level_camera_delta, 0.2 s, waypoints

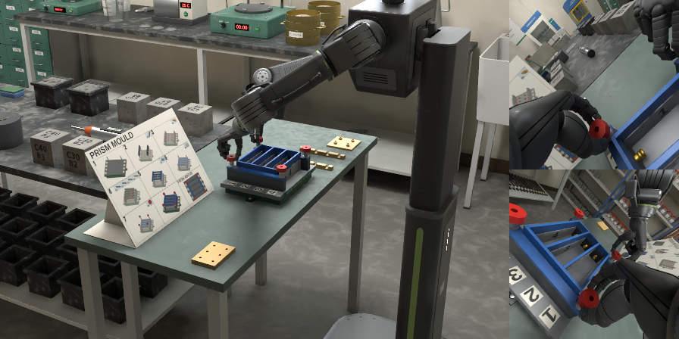R 4 895 2254, 0 100 0, -33 0 -94, 28, tips 13 19 105, 20 60 105, 5 59 106, -8 34 55, -18 33 50. L -83 895 2097, 0 100 0, 84 0 -55, 25, tips 13 -20 104, 20 -57 106, 5 -57 105, -8 -34 55, -17 -33 50. Base. Camera 1815, 0 41 91, 100 1 0

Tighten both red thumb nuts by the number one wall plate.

R501501501501544500480t503529490i499486497m499488495r500500497l501500498 L500501499500545500482t504465484i498520492m499517492r500500497l500500498 B500500500
